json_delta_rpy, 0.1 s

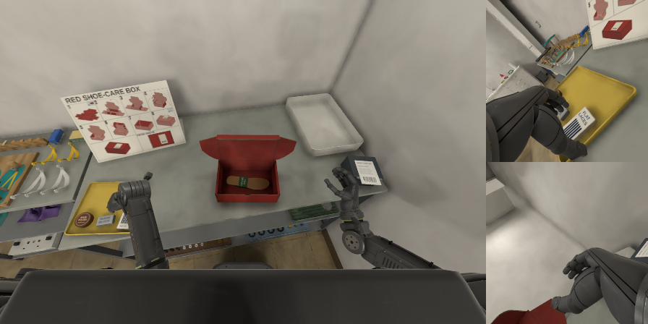R 404 -293 214, 67 71 22, 67 -70 22, 40, tips 12 13 105, 17 66 105, 3 66 105, -11 66 102, -23 67 92. L 358 418 84, 3 10 -99, -10 -99 -10, 64, tips 13 -1 105, 17 -77 105, 3 -77 105, -11 -77 102, -23 -79 90. Base. Head 0 56. Camera 123 -2 713, 56 0 -83, 0 -100 0

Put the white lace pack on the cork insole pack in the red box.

{"left": {"position": {"x": -1.2, "y": 4.1, "z": -5.6}, "rotation": {"roll": -1.1, "pitch": -0.3, "yaw": 0.5}}}
